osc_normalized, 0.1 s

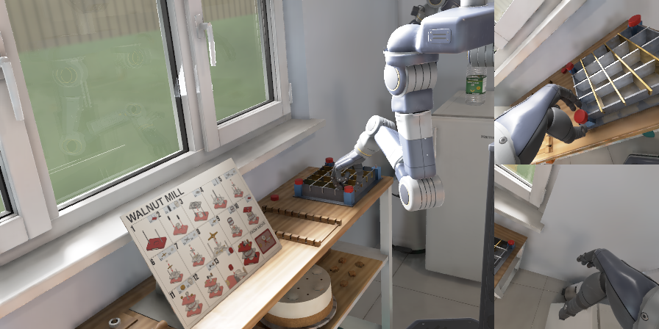R 460 -374 422, 0 0 -100, 100 0 0, 96, tips 15 -12 123, 21 106 124, 4 106 125, -13 107 122, -28 104 102. L 376 99 69, -1 -1 -100, -93 -37 1, 37, tips 15 -21 125, 24 -73 126, 6 -73 125, -10 -41 65, -21 -39 60. Base. Camera -590 1290 706, 74 -59 -33, -65 -75 -10

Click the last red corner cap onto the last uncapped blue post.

[0.000, 0.000, 0.000, 0.000, 0.000, 0.000, -1.00, 0.000, 0.000, 0.000, 0.000, 0.000, 0.000, 0.000, 0.000, 0.000, 0.000, 0.000, 0.000, 0.000, 0.000, 0.000, -0.003, 0.000, 0.033, 0.000, 0.000, 0.000, 0.23, 0.000, 0.000, 0.000, 0.000, 0.000, 0.000, 0.000, 0.000, 0.000, 0.000, 0.000, 0.000, 0.000, 0.000, 0.000, 0.000, 0.000, 0.000]
